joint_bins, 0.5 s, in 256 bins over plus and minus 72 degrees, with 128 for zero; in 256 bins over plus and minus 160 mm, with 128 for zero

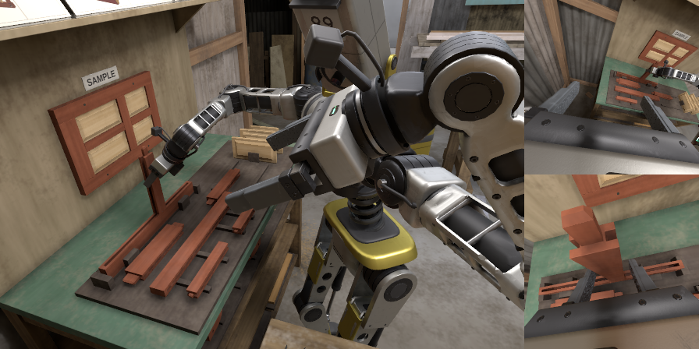R joints 80 55 -87 110 -140 88 92, 530 -314 1020, 56 -39 -73, -58 -82 0, 60. L joints 7 90 50 109 -56 85 3, 344 328 1363, 65 -55 -52, -59 -80 10, 110. Torso joints 465. Base. Camera 423 644 1548, -21 -83 -51, -96 27 -5

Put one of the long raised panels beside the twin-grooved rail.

138 130 137 148 142 152 131 68 128 128 128 128 128 128 128 255 128 128 128 128
